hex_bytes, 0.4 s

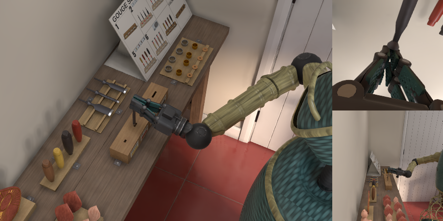R -56 1307 963, -89 -20 41, -42 -1 -91, 5. Base. Camera 1497, 3 81 58, 100 -3 0

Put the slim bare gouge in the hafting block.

87A7F87E5800800800FFF800800800
